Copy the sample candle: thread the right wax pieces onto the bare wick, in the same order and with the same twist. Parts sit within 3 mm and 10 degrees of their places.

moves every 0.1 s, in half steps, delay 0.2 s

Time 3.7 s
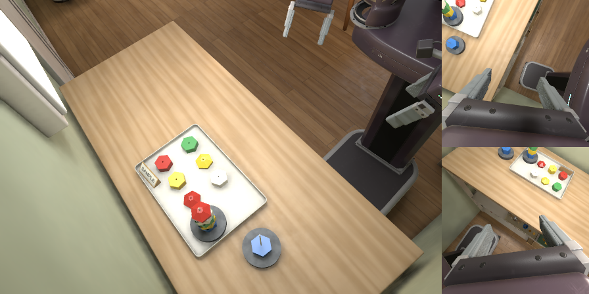C559 R535666431469576443405477521094e581560448 L578650353463590523563506577094e644555369

hold
B505498500
B516492500
R496500499 L496500499 B530486500
B540482500
B543481500
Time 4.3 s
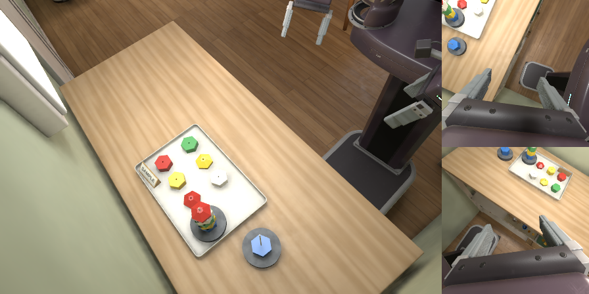C559 R532665430468576443405476521094e578560447 L575649352463590523563507577094e641555368

B537483500
B524489500
R515494505
hold
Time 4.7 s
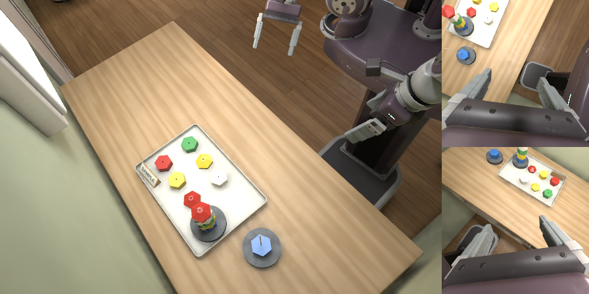C559 R511666424470577443405478521094e560560442 L553650346464590523563505577094e623555363

hold
hold
hold
hold
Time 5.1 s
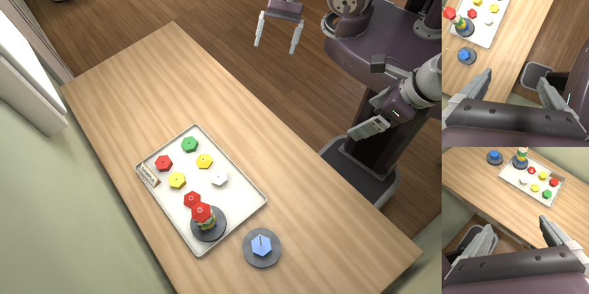C559 R514665425469576443405477521094e558560441 L556649347463590523563506577094e622555362

hold
hold
hold
hold
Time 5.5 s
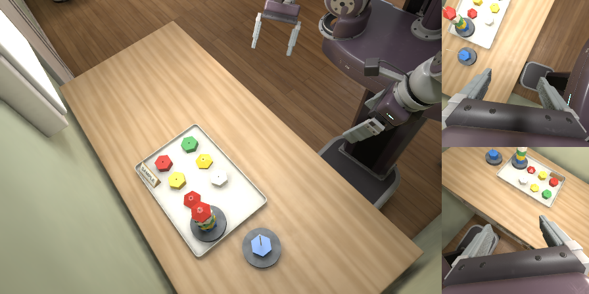C559 R512666424469576443405477521094e558560441 L554650346464590523563506577094e621555362

R500500500 L500502500
R498510499e500510500 L498510499e500510500
R500524500e500524500 L500522500e500524500
R502536499e500536500 L502536499e500536500
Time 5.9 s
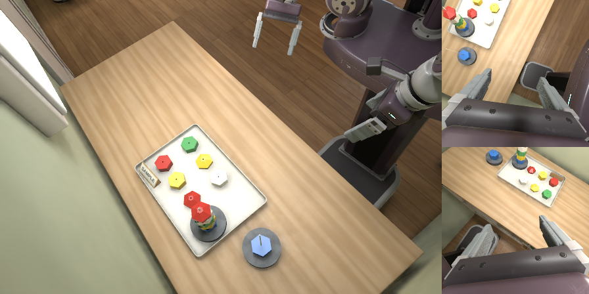C559 R512666424469576443405477521094e558560441 L555650346463590523563506577094e621555362

R502546499e493544504 L502548499e495542496
R501550498e490546505 L500550500e495544496
R500544500e498544501 L500544500e498542499
R500540500e502542499 L500540500e502540501
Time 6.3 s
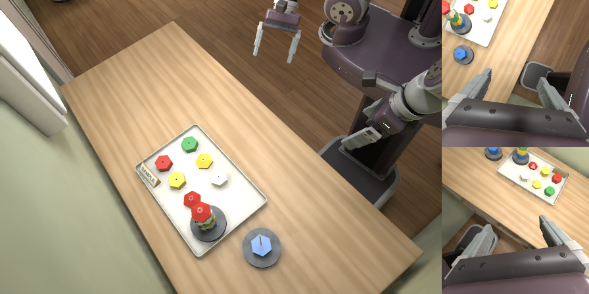C559 R512675424469576443405477521094e557567442 L555659346464590523563506577094e620561361

R500540500e500542500 L502540499e500542500
R500540500e500540500 L502540499e502542501
R502538501e502540499 L500540500e502542501
R502540501e502542499 L500540500e500542500
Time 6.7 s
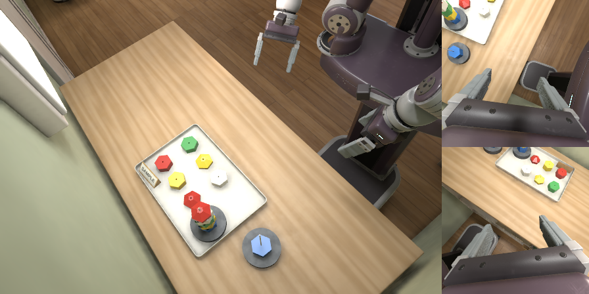C559 R512684424469576443405477521094e556577442 L555669346463590523563506577094e620571361

R500540500e500542500 L500540500e502542501
R501536498e505540497 L502534501e505542504
R501524498e513534491 L502524501e509536505
R502510501 L501512498e505520504
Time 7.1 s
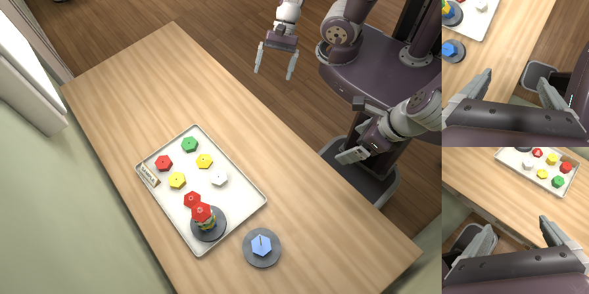C559 R512693424469576443405477521094e556586442 L554678346464590523563506577094e620580361

R502502501
hold
hold
L502500501
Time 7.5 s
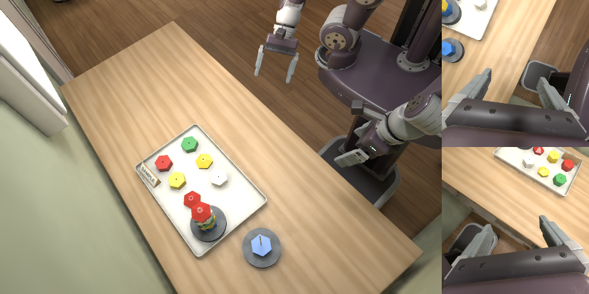C559 R512695424469576443405477521094e559590441 L555680346463590523563506577094e621585362

hold
R493500494
R484500485498502499500
R469500472496504499500
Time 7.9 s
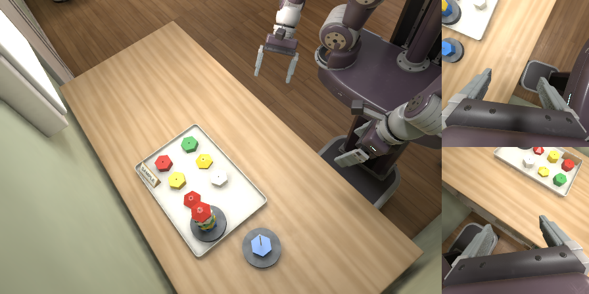C559 R512696424469576443405477521094e558590441 L555680346463590523563506577094e621585362

R454498459496508499500
R439500446494510498500e460506494
R426502439492512500500e444510492
R419506434490516499500e437514486
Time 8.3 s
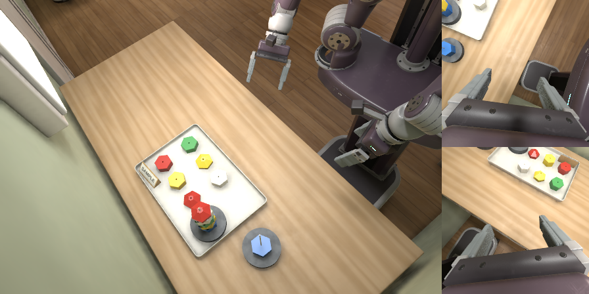C559 R504696417468575443406479525094e555591441 L555680346463590523563506577094e621585362

R420508432488518499500
R420508432488518499500
R418508432487518500500
R418512432487520500500
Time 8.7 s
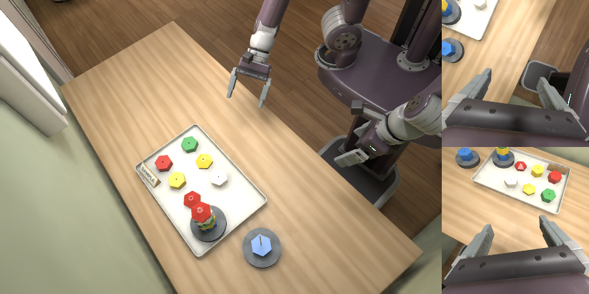C559 R486698402463572441409483537094e542594438 L554680346463590523563506577094e621585362

R418512432488520499467
R420514432488520499500
R420514432488520499500
R420516432488520499500
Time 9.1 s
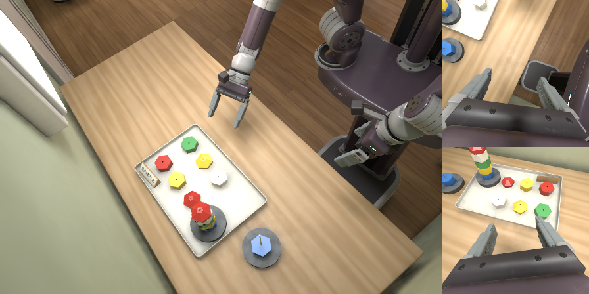C559 R468701387456568441415488551065e530601430 L554680346463590523563506577094e621585362

R420516432488518499500
R422516433487518500500
R424514434489516501500
R432514440492514500500
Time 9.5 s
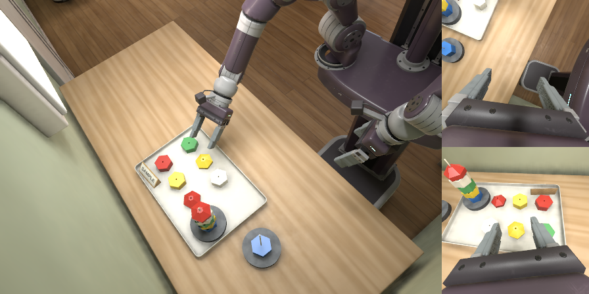C559 R451705372450564442422495562061e519610421 L554680346463590523563506577094e621585362

R442512449494510500500
R457508462496508501500
R470502474496506501500
R484500485
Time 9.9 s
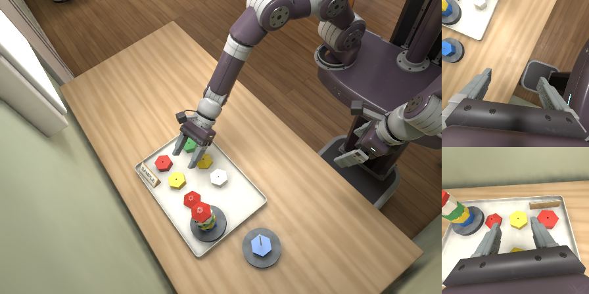C559 R437709360445561443428499569061e511620412 L554680346463590523563506577094e621585362

R490500493
hold
R500498500
hold
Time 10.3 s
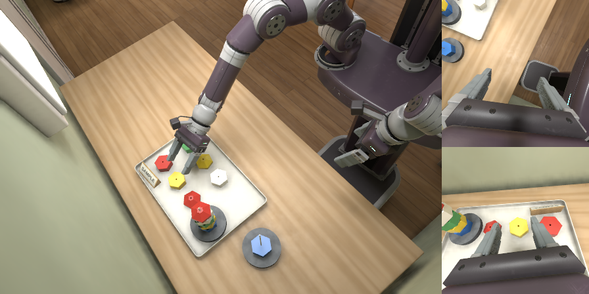C559 R433710356444560443429500570061e509623410 L554680346463590523563506577094e621585362

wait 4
R504496501
hold
hold
hold
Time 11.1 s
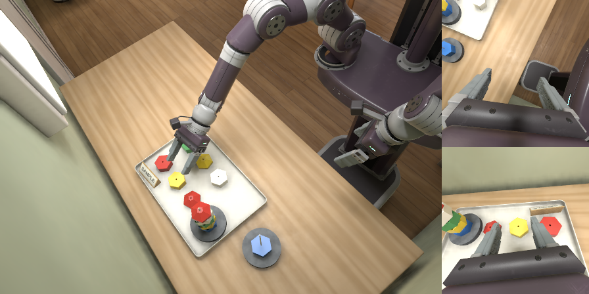C559 R433710356444560443429500571061e509623410 L554680346464590523563506577094e621585362

R497506497
R490516491
R482530484
R477540481
R478544481
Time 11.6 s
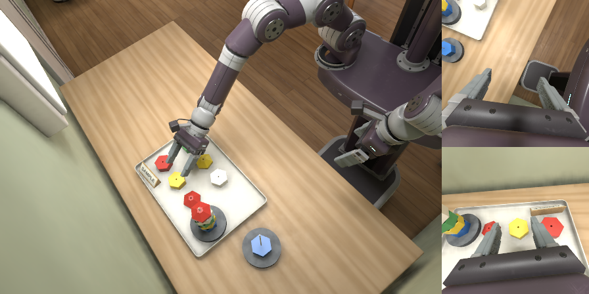C559 R432712355444560443429500570061e508625409 L554680346463590523563506577094e621585362

R485540487
R493536494
R499530498
R502520501
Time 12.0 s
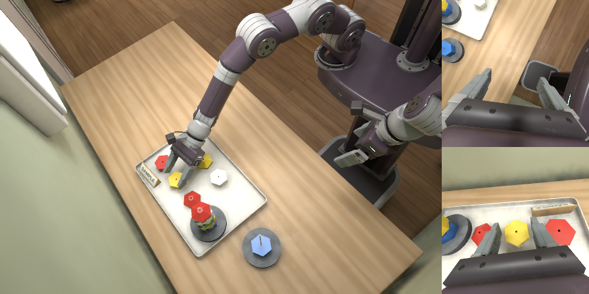C559 R427722352444561444429500570061e503635406 L554680346464590523563506577094e621585362

R502512501
hold
hold
hold
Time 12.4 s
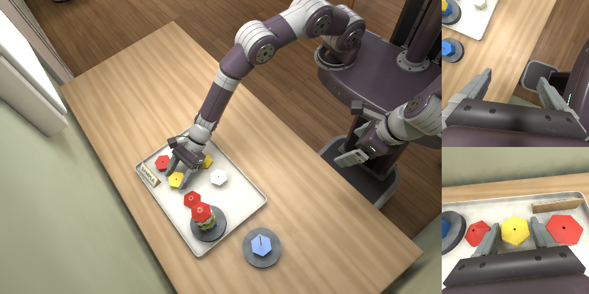C559 R427727351444560443429500571061e502639405 L554680346464590523563506577094e621585362

R502498501500500500484
hold
hold
hold
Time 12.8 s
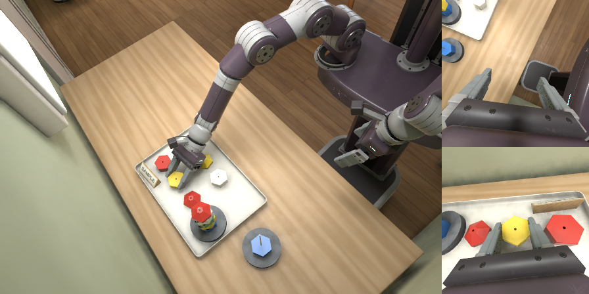C559 R427727351444560443429500571051e502640405 L554680346464590523563506577094e621585362

R504492501500500500493
R507482504500500500504
R515464505 L502498501
R524442503
R537426494500496500500
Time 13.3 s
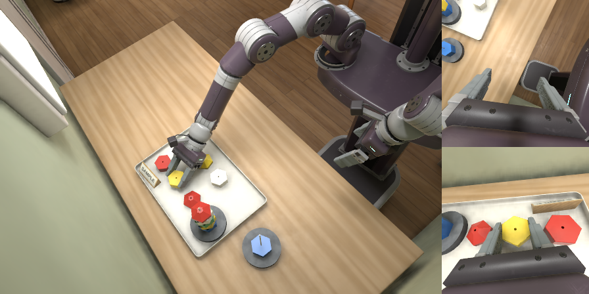C559 R428724352444560443429500571051e502638406 L554680346464590523563506577094e621585362

R551412484500490500500
R560410472500486500500
R567414464500484500500
R572422455498484499500
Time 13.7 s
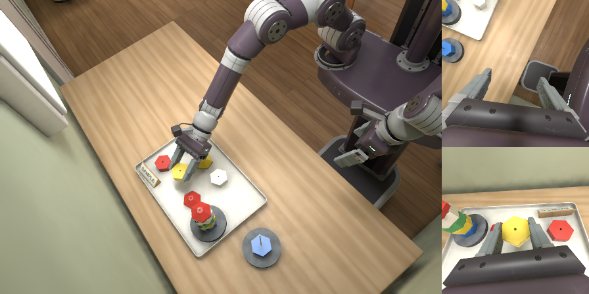C559 R436708350446560441426500568051e509625407 L554680346464590523563506577094e621585362

R576428447499482498500
R580436442501482498500
R581442438500482500500
R584452433500482500500
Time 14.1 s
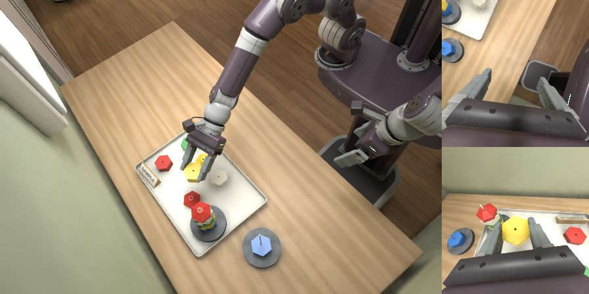C559 R451692340453560435419500558051e520611407 L554680346464590523563506577094e621585362

R587464430498482499500
R583478431498484499500
R576490435500486500500
R561500447500490500500
